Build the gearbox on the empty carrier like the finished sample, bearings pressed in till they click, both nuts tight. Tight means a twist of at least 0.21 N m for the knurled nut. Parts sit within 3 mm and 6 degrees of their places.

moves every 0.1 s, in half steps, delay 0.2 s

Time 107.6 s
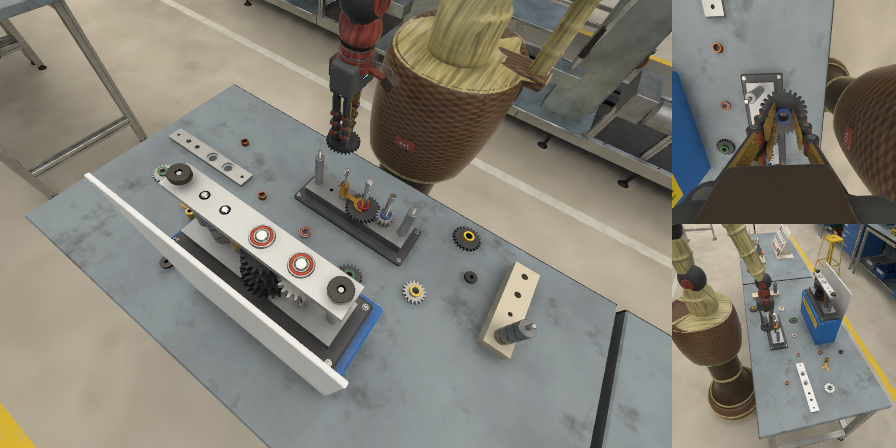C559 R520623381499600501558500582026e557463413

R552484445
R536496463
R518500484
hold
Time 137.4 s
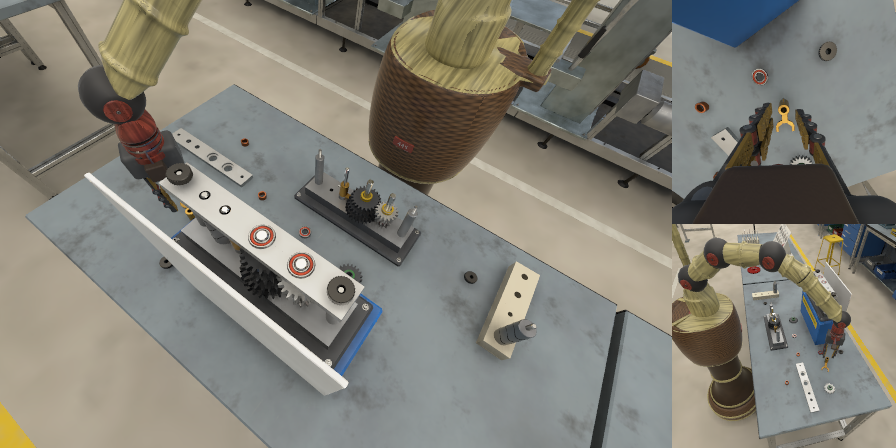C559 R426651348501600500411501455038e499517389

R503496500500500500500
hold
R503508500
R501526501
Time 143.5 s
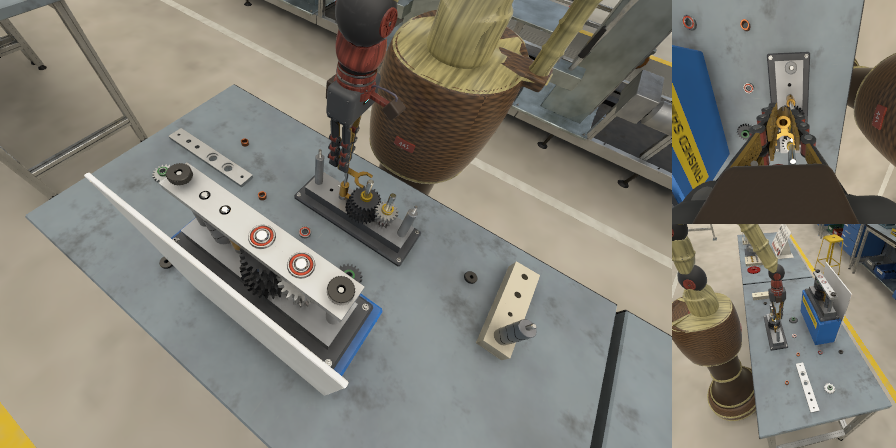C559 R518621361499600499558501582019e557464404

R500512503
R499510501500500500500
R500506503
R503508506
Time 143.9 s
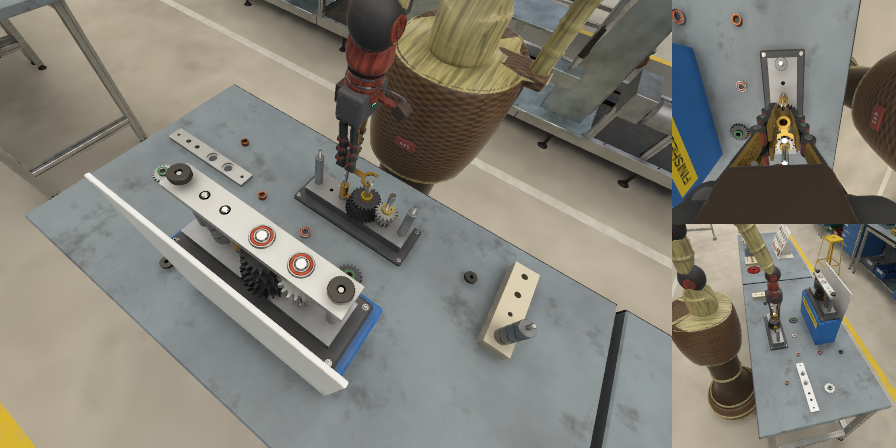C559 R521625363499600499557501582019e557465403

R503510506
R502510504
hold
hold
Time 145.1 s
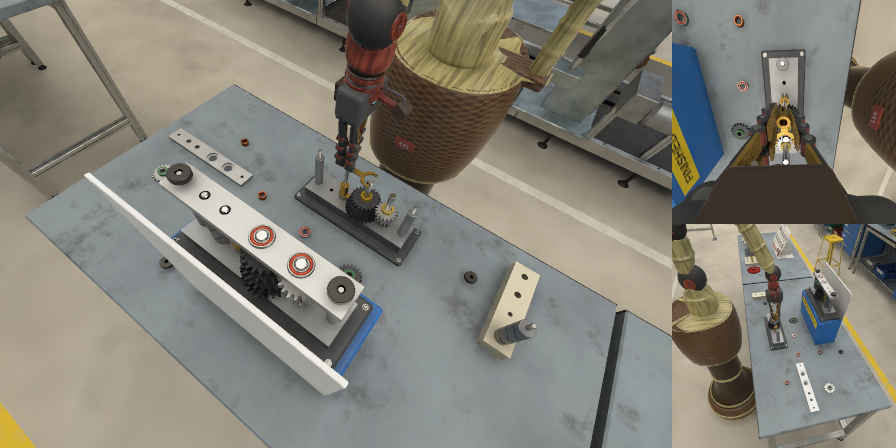C559 R520622362499600499557501582019e558465404

R466496480
R469498483
R484496491499500499500
R497494500
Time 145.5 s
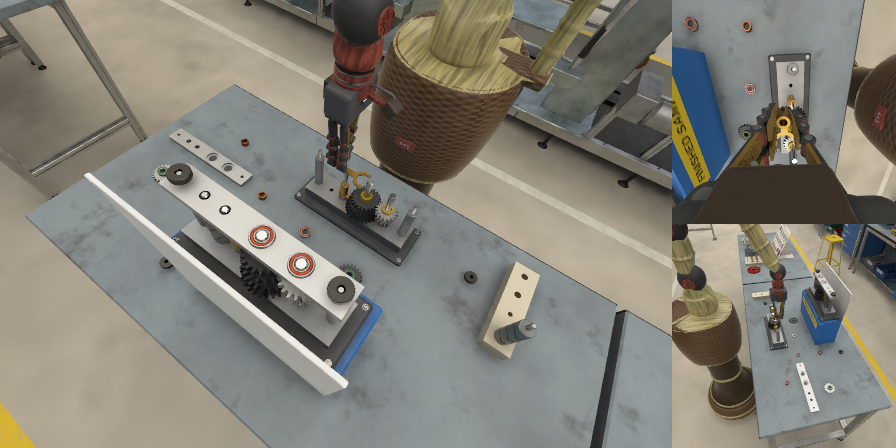C559 R515621359500600500558500582019e556465403

hold
hold
hold
hold
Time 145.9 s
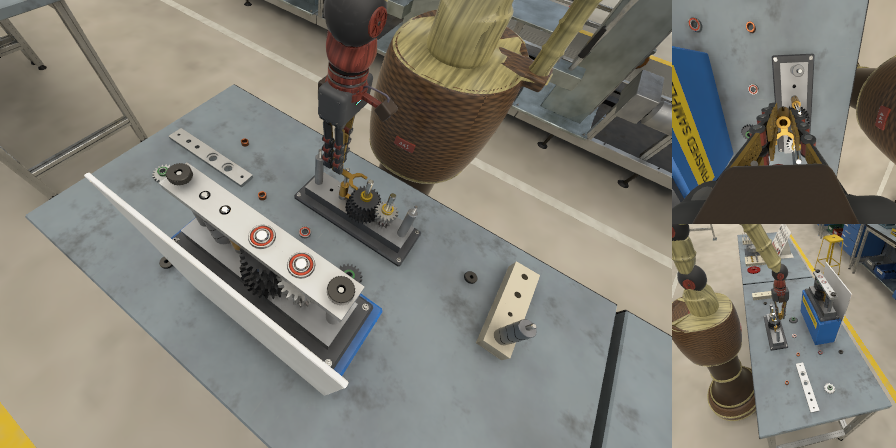C559 R514620359500600500558500582019e555465403

R497498500
R497500503
hold
hold
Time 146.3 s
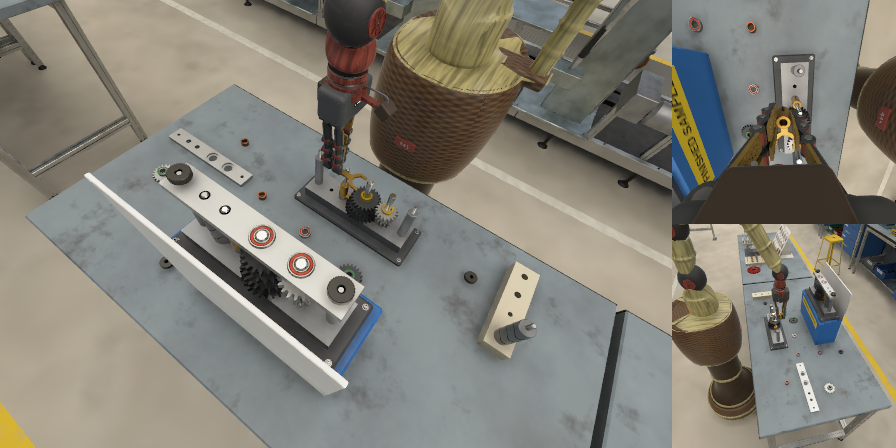C559 R513621358500600500558500582019e554465403

R500496503
hold
R506498505
R521500516499500501500
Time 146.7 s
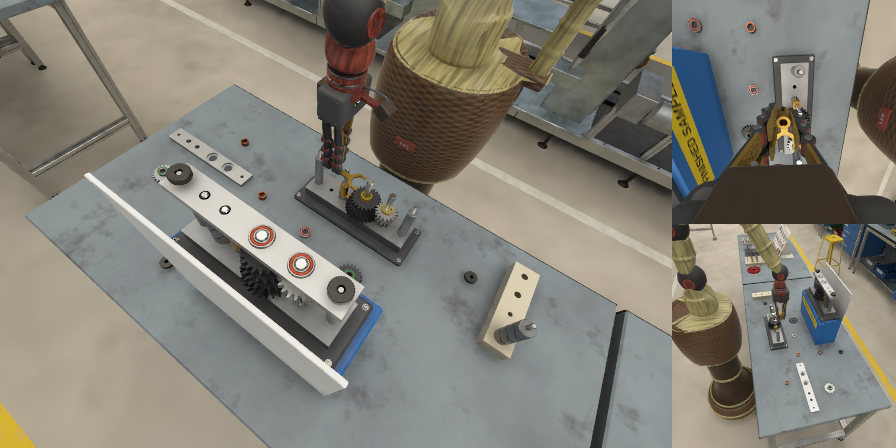C559 R513621358500600500558500582019e554466403

R534504525499498501500
R535506524
R526510518497500500500
R512512508
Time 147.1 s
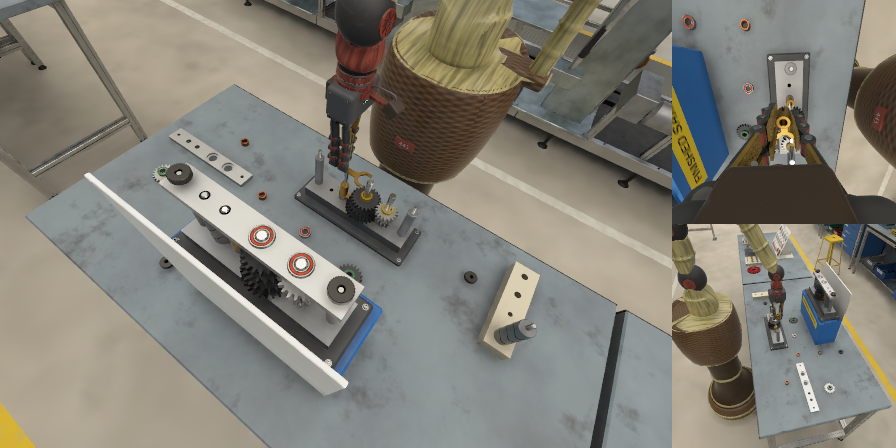C559 R518622362499600499557501582019e556465404

R503512503
R499510501
R500508503
R500506503
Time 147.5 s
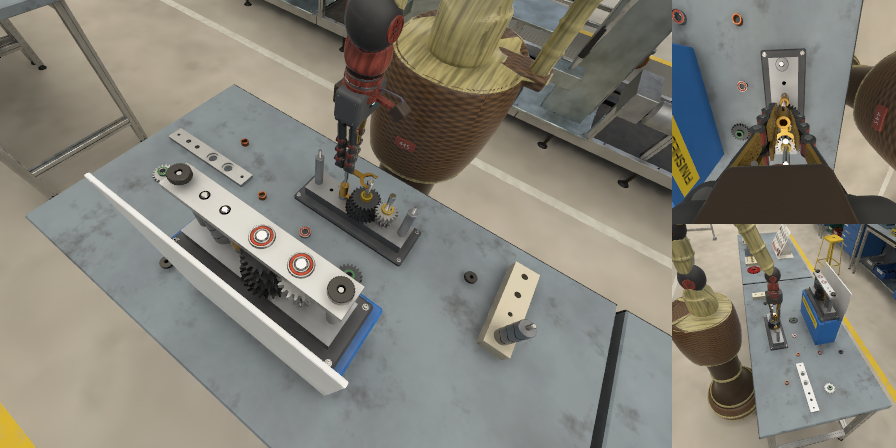C559 R520625363499600498557502582019e557466404

R502504504
hold
R500498503
hold
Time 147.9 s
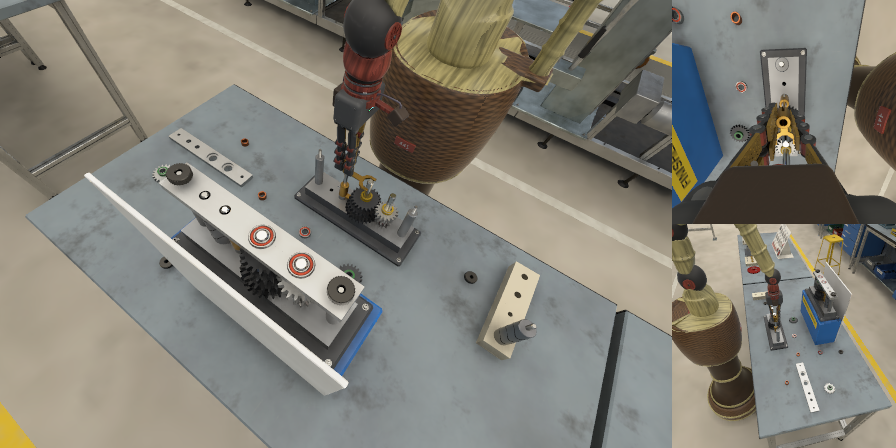C559 R520627363499600498557502582019e555467403

hold
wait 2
R502496504
hold
R502496504
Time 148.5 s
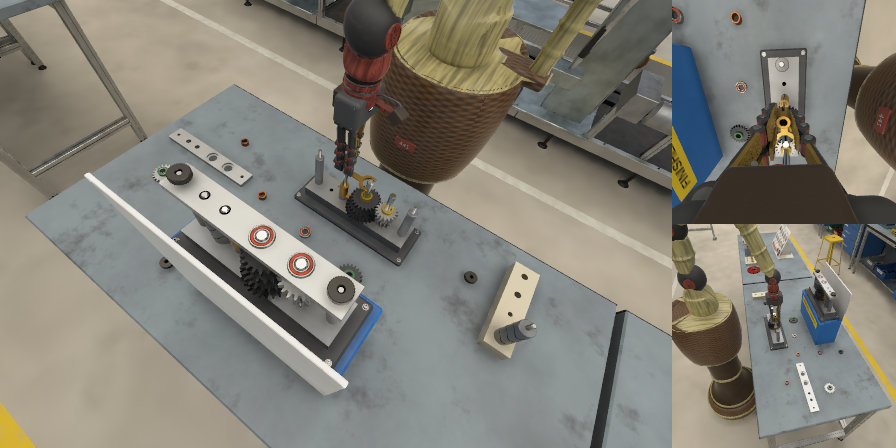C559 R520627363499600498557502582019e555467403

hold
hold
R499522501
R499544501
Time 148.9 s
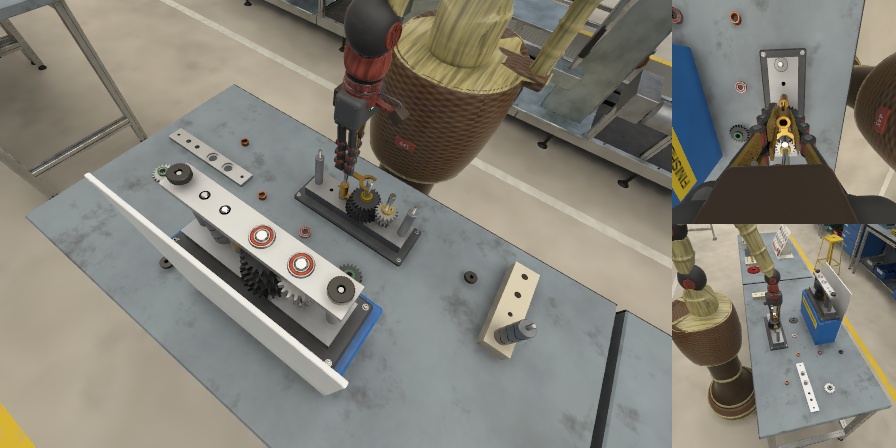C559 R520627363499600498557502582019e555467403

R500546503
R499532501
R500522503
R502518504
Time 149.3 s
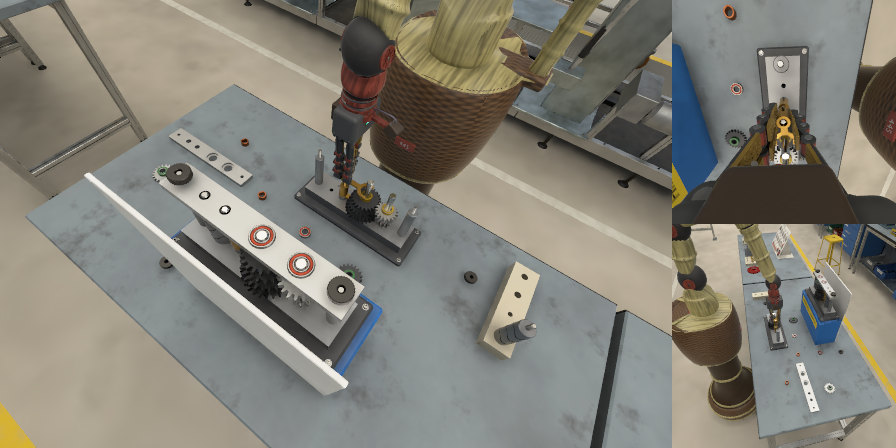C559 R520635363500600498557502582019e551471398

hold
R501500501
hold
hold
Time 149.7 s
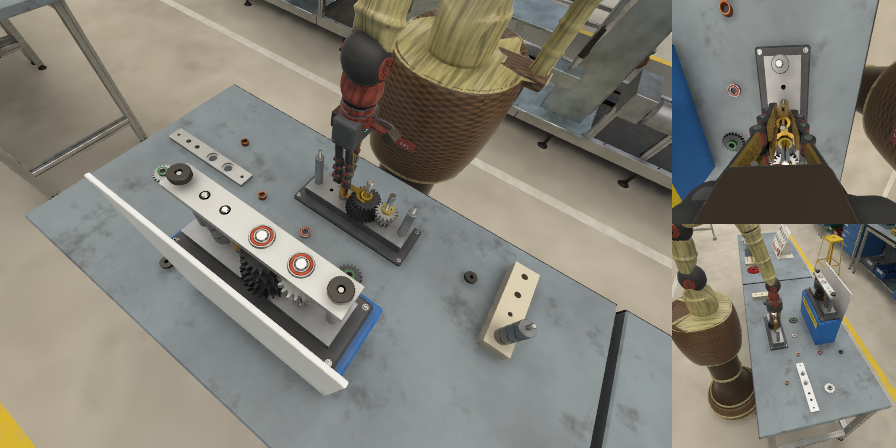C559 R520639363499600498557502582019e549474396

R500498503500498500515
R500498503500498500512
R500496503500500500500
R500496503
hold
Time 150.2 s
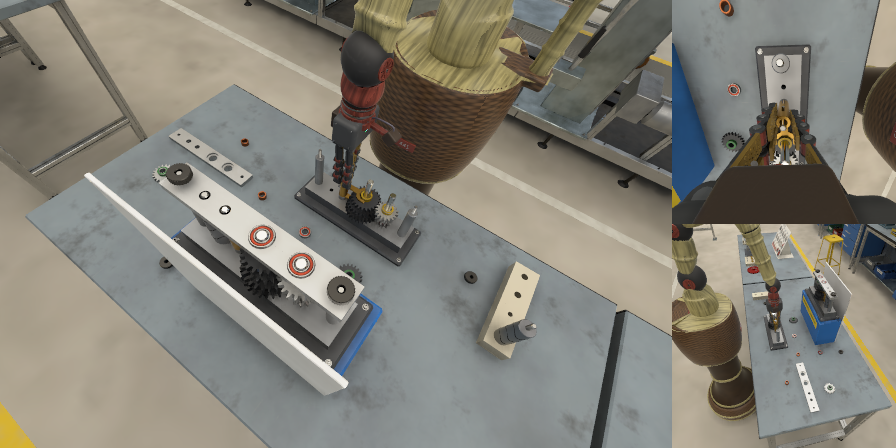C559 R520639363499600498556502583019e549474396

hold
hold
hold
hold
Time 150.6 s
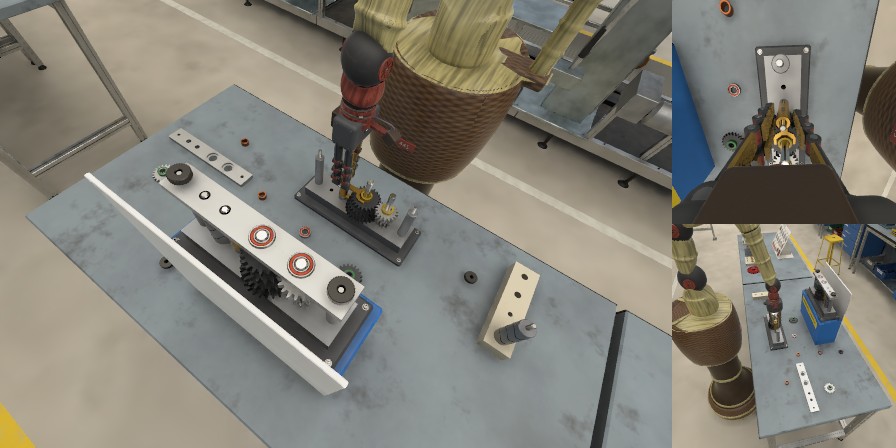C559 R520639363499600498557502582032e549474396

hold
R500468503
R497438503500500500512
R486414504
R471412509
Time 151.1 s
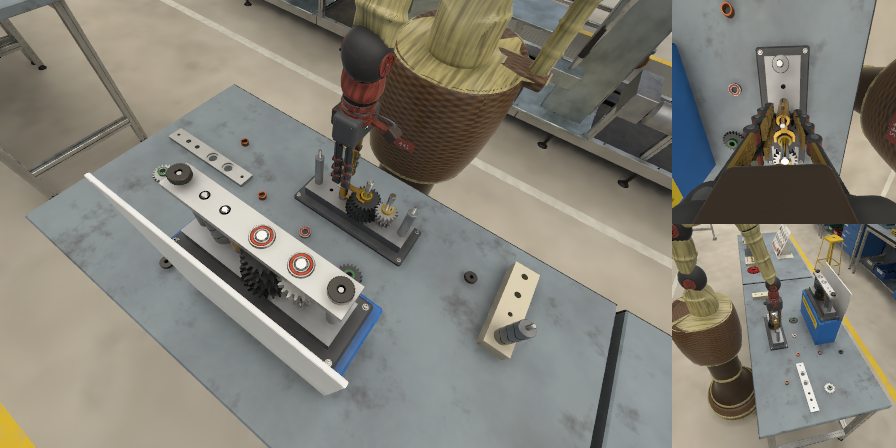C559 R520635363499600498557502582032e550473397

R435436512
R403474518
R386504518
R383518519
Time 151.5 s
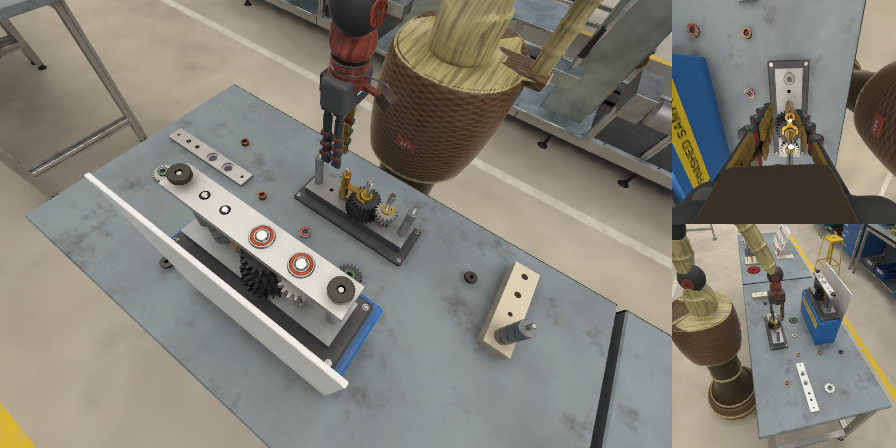C559 R511620365499600498557503582038e555464406

R386522521
R392524524501502501500
R394524522
R392524521
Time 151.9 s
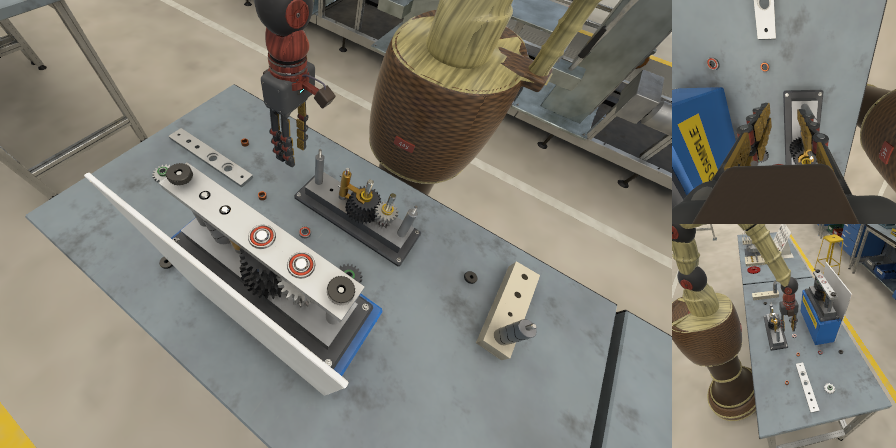C559 R487625368500600498557501582044e541470405

R389524518
R389526518
R391526520
R392526521
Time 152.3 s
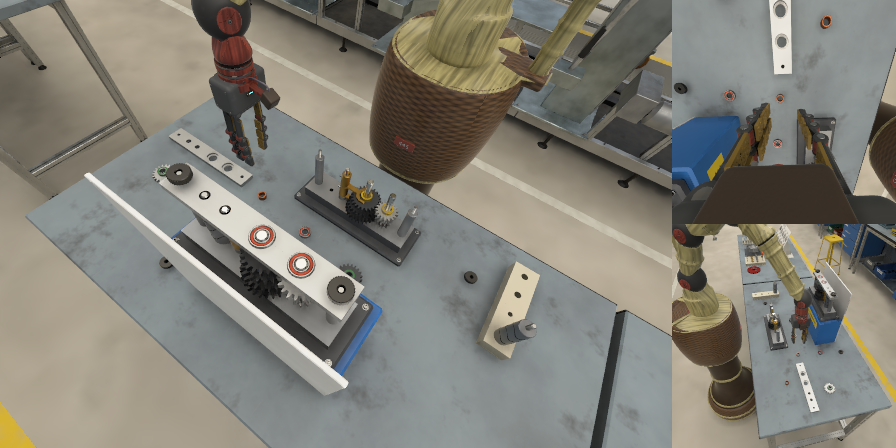C559 R463630372501600499557501582044e525480405

R392524518
R392524518503500503500
R392524518
R392526518500500503500
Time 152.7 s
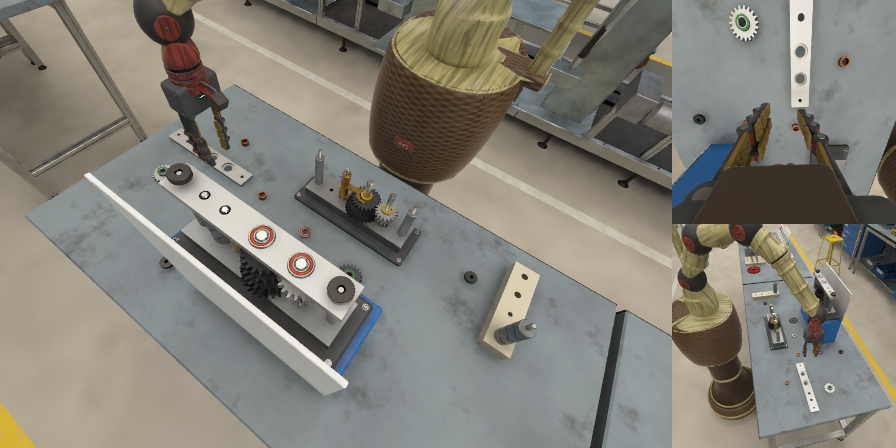C559 R440636376501600499557501582044e511491405

R393528520
R395532518
R400538518
R410544516
